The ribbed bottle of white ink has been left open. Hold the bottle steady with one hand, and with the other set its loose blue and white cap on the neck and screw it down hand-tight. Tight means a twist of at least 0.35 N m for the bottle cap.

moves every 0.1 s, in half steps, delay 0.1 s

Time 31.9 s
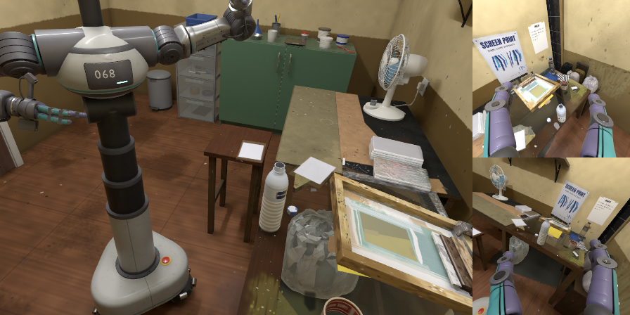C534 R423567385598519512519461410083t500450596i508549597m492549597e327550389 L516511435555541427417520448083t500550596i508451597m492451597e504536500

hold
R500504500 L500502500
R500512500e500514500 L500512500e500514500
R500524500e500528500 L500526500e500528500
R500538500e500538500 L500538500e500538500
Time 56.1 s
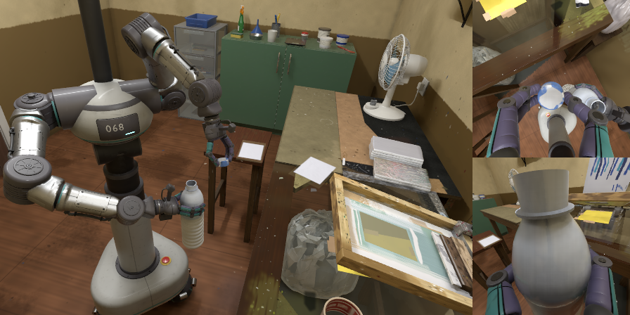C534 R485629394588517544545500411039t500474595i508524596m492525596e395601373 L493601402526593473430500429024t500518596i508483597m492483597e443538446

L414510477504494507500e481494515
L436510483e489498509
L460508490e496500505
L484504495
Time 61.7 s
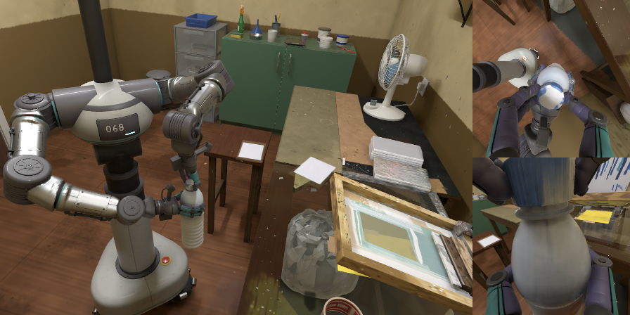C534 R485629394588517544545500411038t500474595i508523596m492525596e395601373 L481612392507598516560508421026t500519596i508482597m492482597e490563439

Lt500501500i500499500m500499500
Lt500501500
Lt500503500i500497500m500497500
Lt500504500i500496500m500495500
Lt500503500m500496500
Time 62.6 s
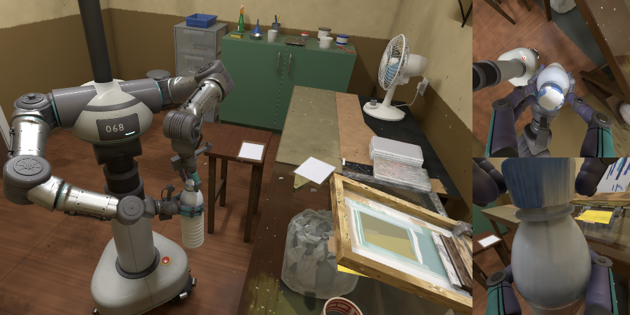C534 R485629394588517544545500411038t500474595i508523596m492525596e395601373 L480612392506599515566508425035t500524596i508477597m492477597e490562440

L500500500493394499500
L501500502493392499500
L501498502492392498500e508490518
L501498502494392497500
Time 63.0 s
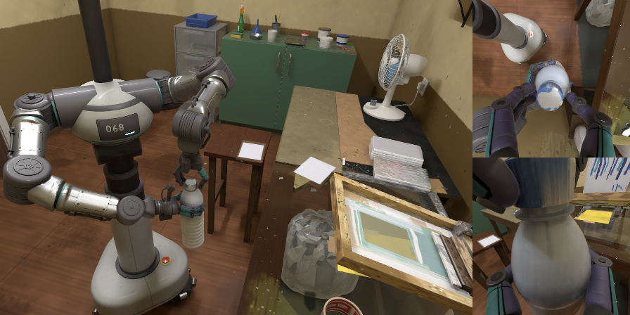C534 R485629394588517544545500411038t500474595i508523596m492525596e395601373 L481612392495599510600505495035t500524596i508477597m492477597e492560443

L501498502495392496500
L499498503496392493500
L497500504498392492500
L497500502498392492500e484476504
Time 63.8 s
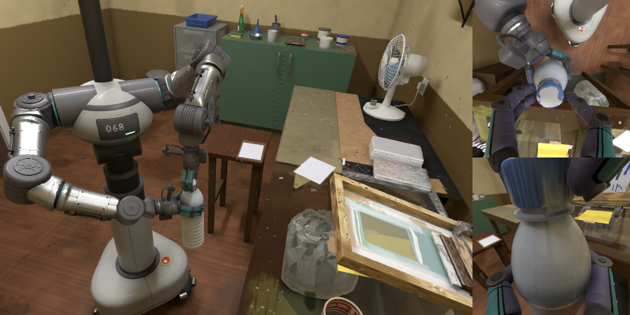C534 R485629394588517544545500411038t500474595i508523596m492525596e395601373 L481612392500600500504500600034t500523596i508477597m492478597e485551445

Lt500495500i500505500m500505500
L500498500500500500500t500495500i500505500m500505500
Lt500501500i500501500m500505500
Lt500494498i500506498m500505498
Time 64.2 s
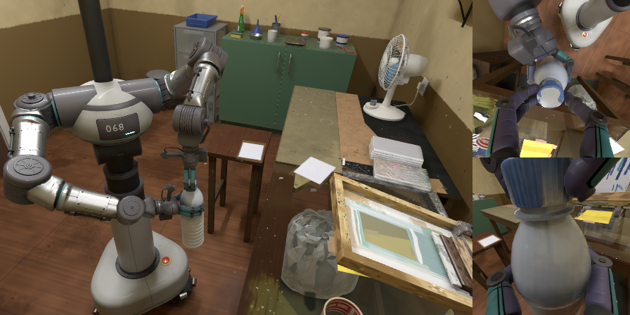C534 R485629394588517544545500411038t500474595i508523596m492525596e395601373 L481612392500600500500500600026t500519596i508481597m492482597e485550445

Lt500482493i500514495m500513495
Lt500472485i500521491m500520491
Lt500472484i500523490m500521491
L498498501500506500500i500524490m500521491
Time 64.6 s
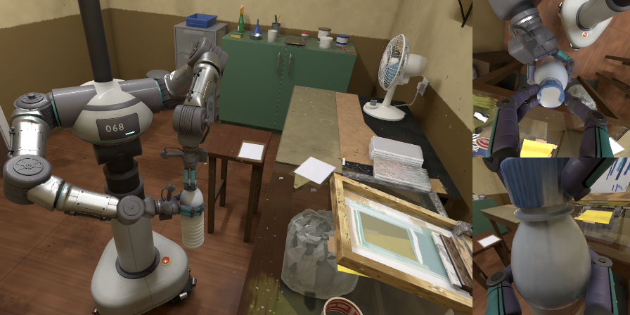C534 R485629394588517544545500411038t500474595i508523596m492525596e395601373 L481612392500600500500500600022t500517595i508482597m492484596e485550445

L498498501500538500500
L501500502500570500500t500474485m500521491
L501500502500584500500i500525489
L500498500500586500500e520518503
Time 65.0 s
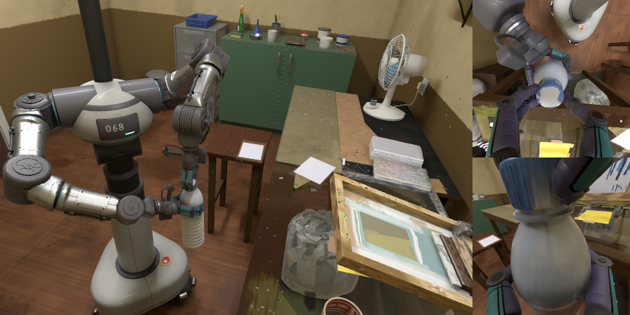C534 R485629394588517544545500411038t500474595i508523596m492524596e395601373 L481612392500600500535500593022t500516595i508482597m492484596e488552445

L498498501500588500500
L501498502500588500500
L501498502499586498500
L498500501499584498500
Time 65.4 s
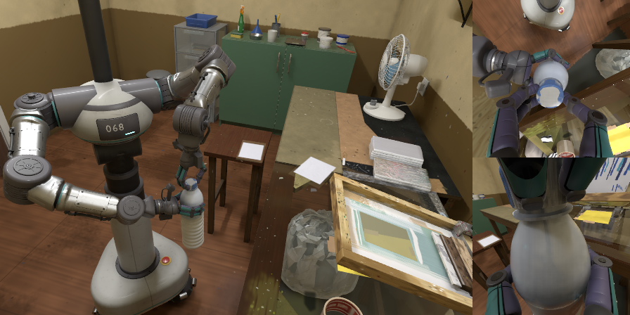C534 R485629394588517544545500411038t500474595i508523596m492524596e395601373 L481612392500600499586501551022t500516595i508482597m492484596e491556446

L498500501502578499500e512516500
L500498500502568499500
Ri500477492 L501500502500554500500
L501500502500540500500
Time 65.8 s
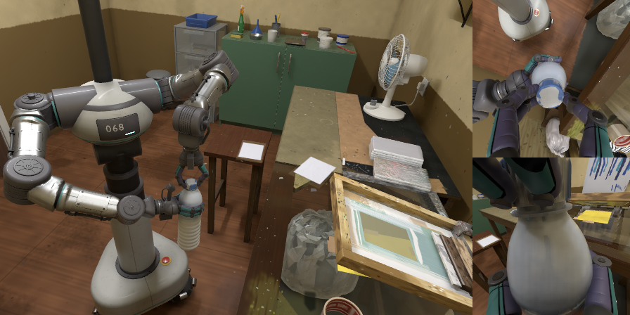C534 R485629394588517543544500410034t500476595i508520594m492521595e395601373 L481612392499600499600501499022t500516595i508482597m492484596e493559446

L501500502501524497500
hold
hold
L501500502500514500500
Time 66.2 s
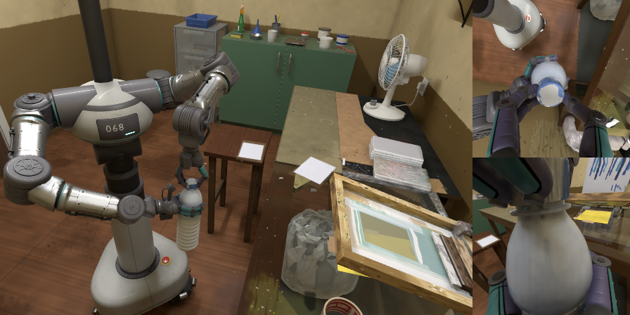C534 R485629394588517543544499410032t500476595i508519594m492520595e395601373 L481612392500600499599500485021t500516595i508481597m492485596e493559446

L501500502500526500500
L502500503501518497500
Ri500480494 L500500504501506497500
Li500526488m500518492
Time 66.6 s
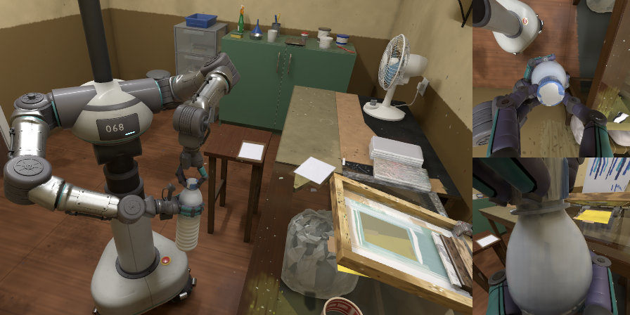C534 R485629394588517543544499410032t500476595i508519594m492520595e395601373 L481612392500600499596500473021t500516595i508482597m492486596e494559446

L501500502
hold
L498500501500500500500
hold
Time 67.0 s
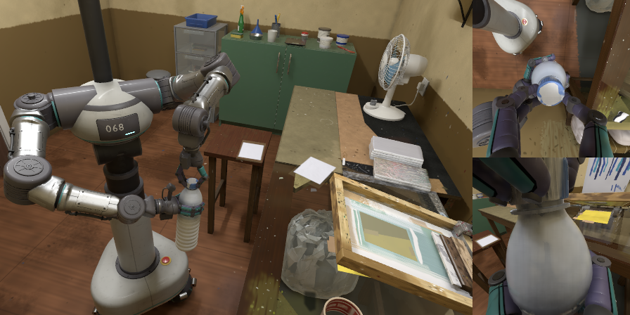C534 R485629394588517543544499410032t500476595i508519595m492520595e395601373 L481612392499600499596500473021t500516595i508482597m492486596e494559445

hold
hold
Lt500477489i500523491m500515494
Lt500490496i500510497m500507498
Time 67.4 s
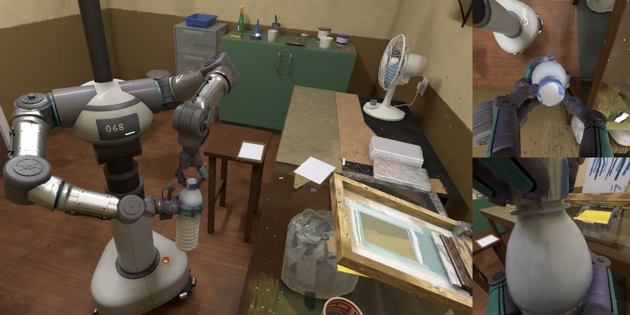C534 R485629394588517543544499410032t500476595i508519595m492520595e395601373 L481612392499600499596501474021t500516595i508482597m492486596e494559445

Lt500501500i500500501m500499500
Li500499500
Lm500499500
Rm500479493 L501500502t500500499m500499500
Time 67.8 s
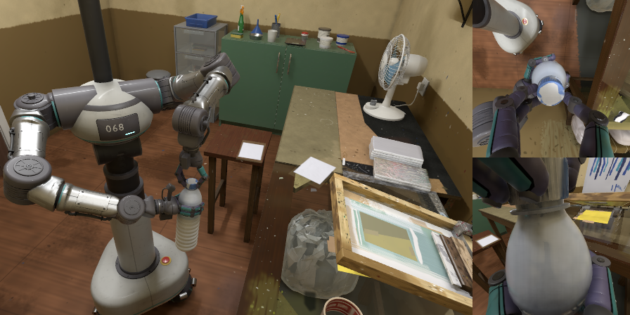C534 R485629394588517544544499410032t500476595i508519595m492520595e395601373 L481612392499600499596501473025t500518595i508479597m492485596e494559445

Lt500502500i500499500m500497500
Lt500506500i500495499m500492500
Lt500506501i500495500m500490501
Li500497500m500490501
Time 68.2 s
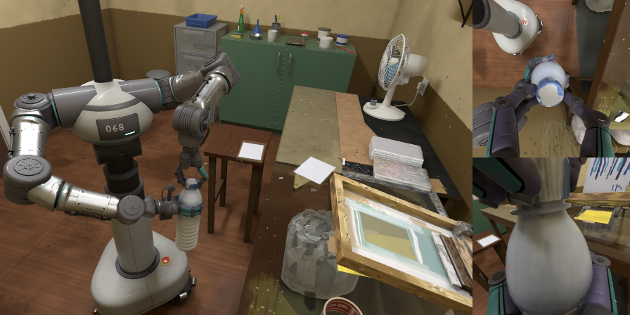C534 R485629394588517544545500411032t500476595i508519595m492520595e395601373 L481612392499600500596500473032t500522595i508477597m492480596e494559445

Li500499500m500495500
Li500501500m500499500
Lm500502500
hold
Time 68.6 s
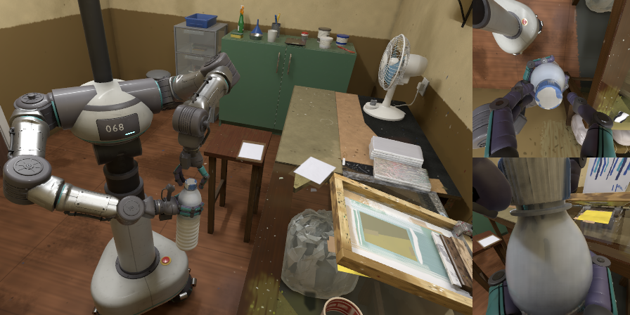C534 R485629394588517544545500411032t500476595i508519595m492520595e395601373 L481612392499600500596500473039t500525596i508475597m492474597e494559446

hold
L498498505t500497500i500503500m500502500
L496500509t500495500i500505500m500505500
L497500506i500505500
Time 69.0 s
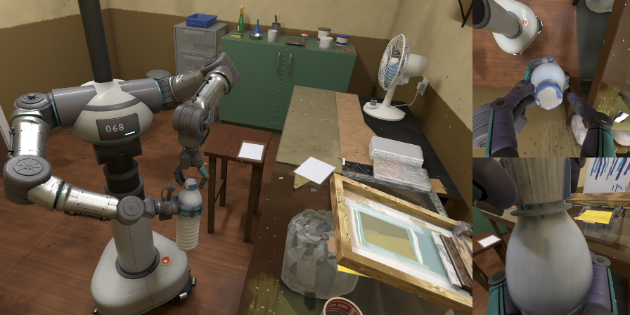C534 R485629394588517544545500411032t500476595i508519595m492520595e395601373 L481612392499600500596500473036t500523596i508477597m492476597e494559446

L499498503500504500500t500495500i500505500m500505500
L500498500500514500500t500495500i500505500m500505500
L500500500500526500500t500497500i500505500m500505500
L500500500500532500500t500501500i500505500m500501500
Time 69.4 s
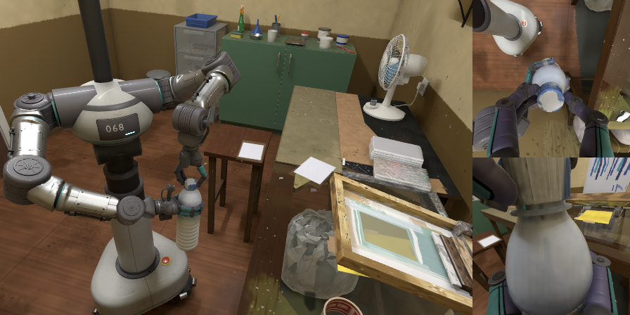C534 R485629394588517544545500411032t500476595i508519595m492520595e395601373 L481612393499600500594500466026t500519596i508482597m492481597e494559446

L500500500500530500500t500494499i500504499m500504499
L498500501499518498500t500482493i500512496m500512496
Lt500473486i500520491m500520492
Lt500471483i500523489m500523490
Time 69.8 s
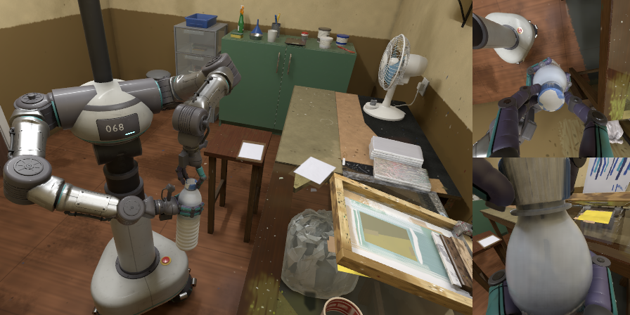C534 R485629394588517544545500411032t500476595i508519595m492520595e395601373 L480612393500600499587500450024t500518596i508484597m492482596e494560446

L501498502
L501498502500502500500
L500498500500512500500
L500498500500522500500t500478490i500517494m500518494
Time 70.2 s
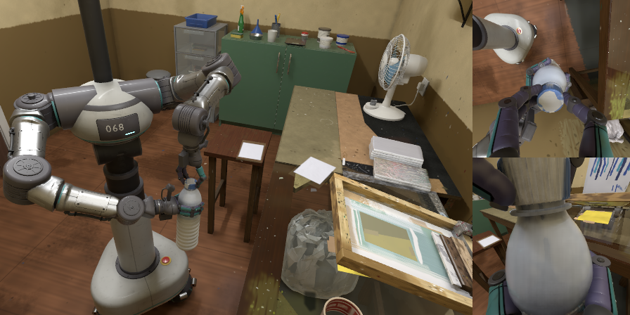C534 R485629394588517544545500411032t500476595i508519595m492520595e395601373 L481612393500600499586500449022t500517595i508485596m492482596e495560446

L498498501500526500500t500480491i500515494m500517494
L498498501500526500500t500477489i500518493m500519493
L500498500500516500500t500475487i500520491m500521492
Lt500473485i500522490m500523491
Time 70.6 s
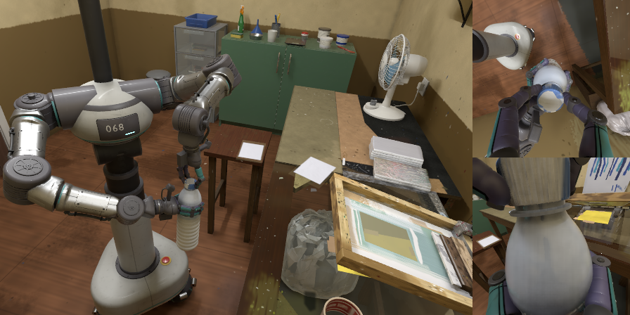C534 R485629394588517544544500410032t500476595i508519595m492520595e395601373 L481612393499600499575500434022t500517595i508485596m492482596e495561446

hold
Lt500473484
L498498501500504500500
L498498501500508500500
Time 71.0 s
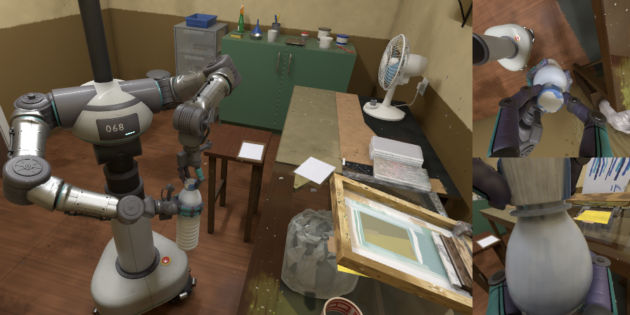C534 R485629394588517543544500410032t500476595i508519595m492520595e395601373 L481612393499600500575500434022t500517595i508485596m492482596e495561446

L497498499500512500500
L497498499499514498500
L496498497499514498500
L496498497500514500500
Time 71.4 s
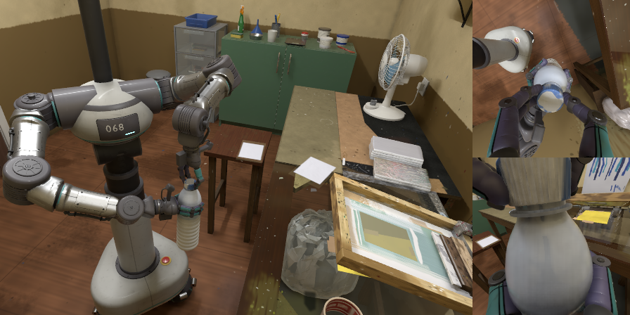C534 R485629394589517543544500410032t500476595i508519595m492520595e395602373 L480612392500600499570500429022t500517595i508485596m492483596e495561446

L497498499500514500500
L496498500500510500500
hold
hold
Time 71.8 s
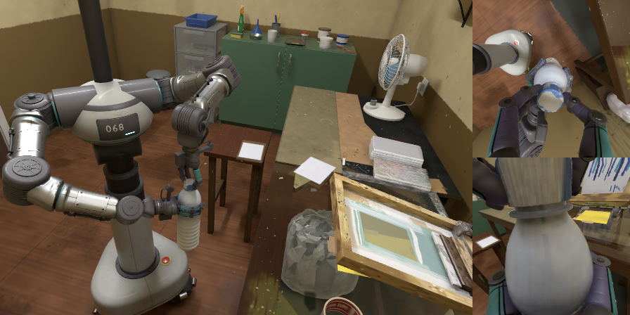C534 R484629394589516543544500410031t500477595i508519595m492520595e395602373 L480612392499600500566500425022t500517595i508485596m492483596e495561446

R501498502499496503500
hold
Rt500525491i500481495
L498500501t500478490i500517493m500518493
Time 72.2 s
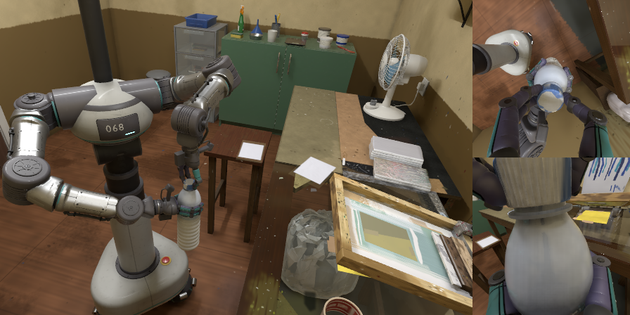C534 R484629394589517543544500410031t500477595i508519595m492520595e395601373 L480612392499600500566500425022t500517595i508485596m492483597e495561446

Lt500492498i500506499m500506499
Lt500501500i500499500m500499500
hold
Li500499500
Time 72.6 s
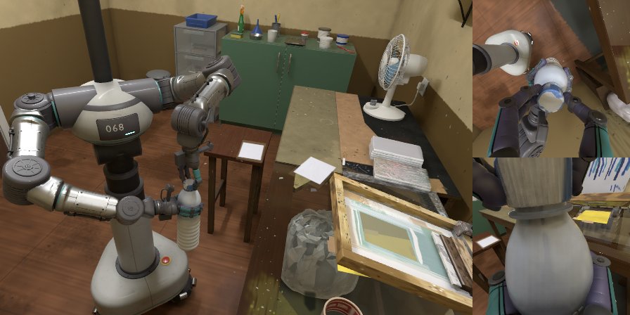C534 R484629394588517544544500410031t500477595i508519595m492520595e395601373 L480612392499600500565500424025t500519596i508484597m492481597e495561446

Lt500500499m500499500
Lt500502500i500498500m500497500
Lt500506500i500492500m500494500
Lt500507500i500490499
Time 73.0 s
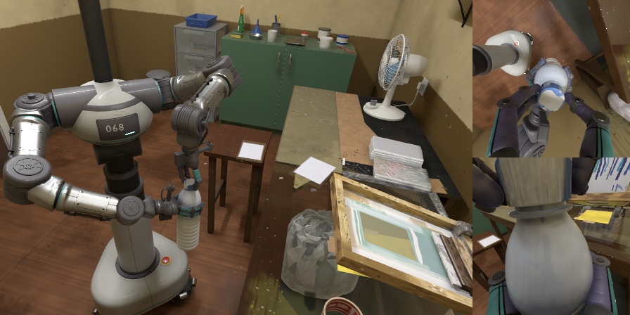C534 R485629394588517544545500411031t500477595i508519595m492520595e395601373 L480612392499600500565500424029t500521595i508482597m492480597e495561446

Lt500504500i500494500
R498498501
hold
L500496500500498500500t500502500i500499500m500498500
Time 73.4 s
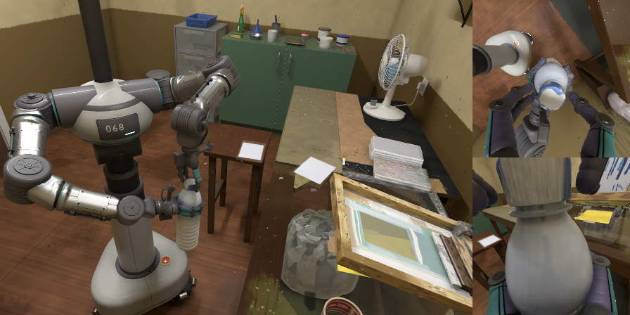C534 R485629394588517545545500411031t500477595i508519595m492520595e395601373 L480612392499600500565500424040t500526595i508474597m492475597e495561446

L502484503497486502500t500505500i500495500m500494500
L503472510490472508500t500508500i500492500m500491500e512494525
L507472512486458512500t500510500i500489500m500489500e519496535
L509478516485446515500t500511501i500489500m500489500
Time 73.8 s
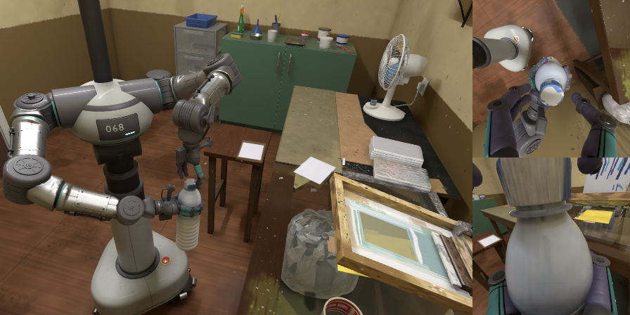C534 R485629394588517545545500411031t500477595i508519595m492520595e395601373 L481608393496600495575499434052t500532596i508469597m492469597e497560450

L509484516486442519500t500510501i500488500m500489500
L510490517487442521500t500512500i500489500m500489500
L511494519488444523500t500510500i500491500m500491500
L512498521489444526500
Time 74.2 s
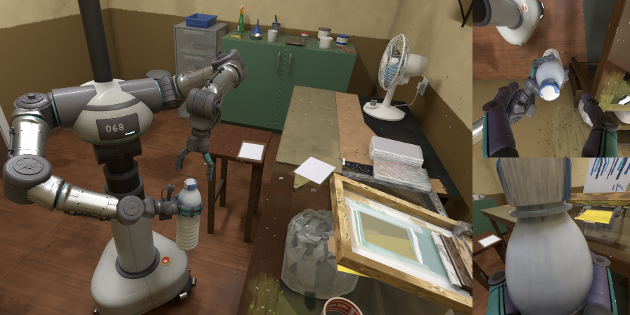C534 R485629394588517545545500411031t500477595i508519595m492520595e395601373 L483605396487597480596507473080t500546596i508454597m492455597e501559461

L513502520490444528500
L513504520491446530500
L512508521492446532500
L512512521496448534500e516528546
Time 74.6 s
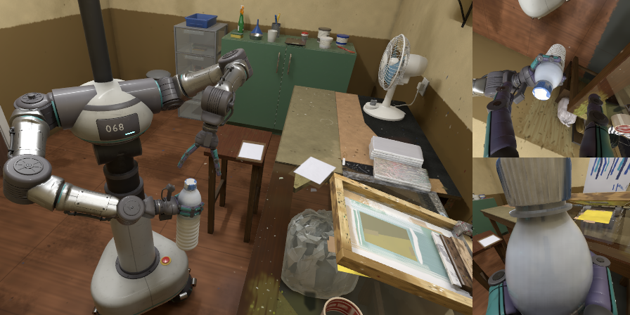C534 R485629394588517545545500411031t500477595i508519595m492520595e395601373 L486606401477591466595529513083t500551596i508451597m492451597e505562471

L511514519497450536500e515532544
L511518519498450538500
L511522519499452539500
L510524517497452540500
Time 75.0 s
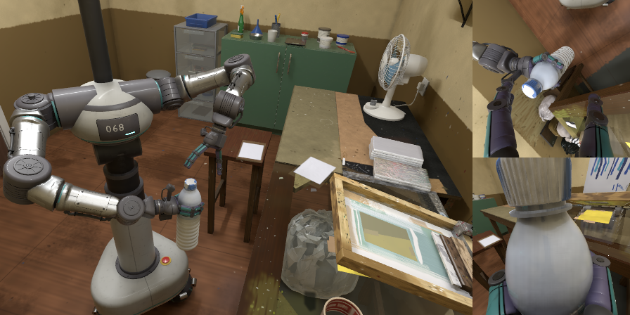C534 R485629394588517545545500411031t500477595i508519595m492520595e395601373 L488610405468582453571553546083t500550596i508451597m492451597e508569481

Rt500525491m500480494 L509528516501454543500
L508530514502456545500
L507532512503458546500
L506534510504460548500
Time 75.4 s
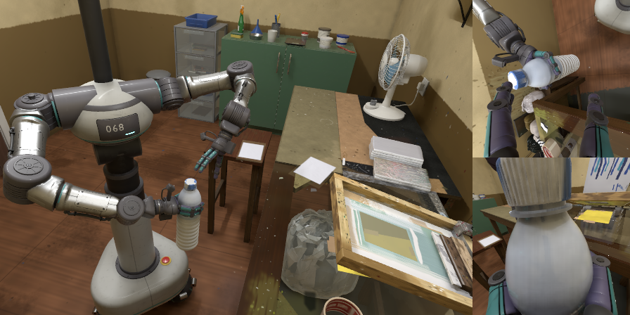C534 R485629394588517545545500411031t500477595i508519595m492520595e395601373 L490616408461571441530570565083t500550596i508451597m492451597e509577489

L505536509504462548500
L504538507505464550500
L503538505506466552500
L500540504507468553500
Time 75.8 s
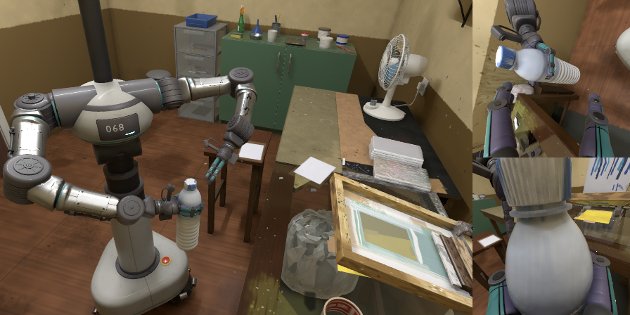C534 R485629394588517545545500411031t500477595i508519595m492520595e395601373 L491624409455557432482570570083t500550596i508451597m492451597e509584492

L499540503508472555500
L499540498508474555500
L497538495508474555500
L495536496509476557500
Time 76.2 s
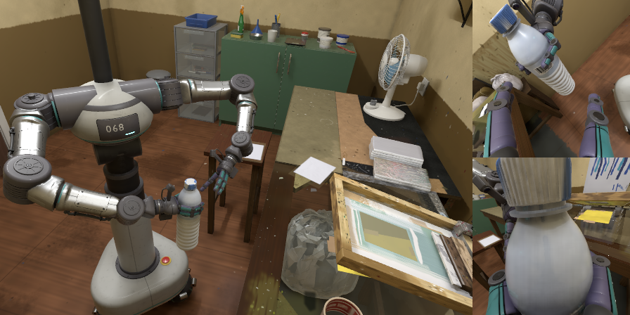C534 R485629394588517544545500411031t500477595i508519595m492520595e395601373 L491633409450541424442548565083t500550596i508451597m492451597e510590491

L494536494510480559500
L492534490510482559500
L494526490508486548500
L496516493507492533500
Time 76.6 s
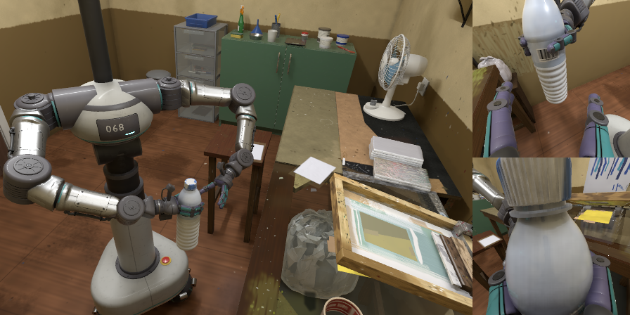C534 R485629394588517544545500411031t500477595i508519595m492520595e395601373 L490641407447525419419512557083t500550596i508451597m492451597e510596486

L496508497502496517500
hold
hold
L481506474497500504500
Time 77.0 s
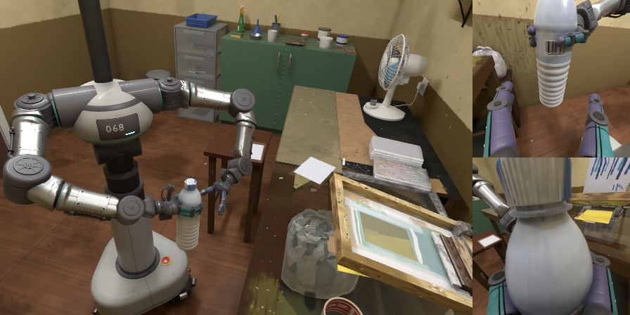C534 R485629394588517544545500411031t500477595i508519595m492520595e395601373 L489642406447520418416502555083t500550596i508451597m492451597e510598484

L460512444495500507500
L450514430494500510500
L449512425495500507500t500498500i500502500m500501500
L456510437495500507500t500495500i500505500m500505500
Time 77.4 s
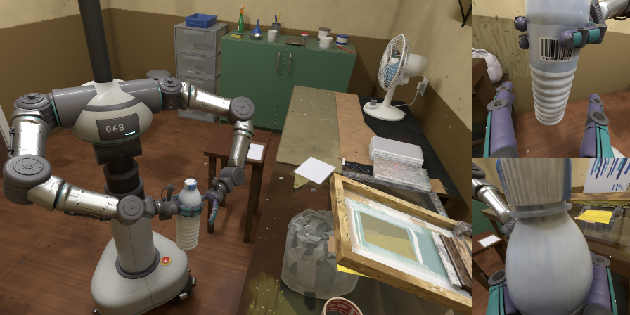C534 R485629394588517544545500411031t500477595i508519595m492520595e395601373 L480645394445514417416499555083t500550596i508451597m492451597e509605471

L469506456497500506500
L485502476t500497499i500503499m500504499
Lt500498500i500499500m500499500
Lt500494502i500504501m500504501
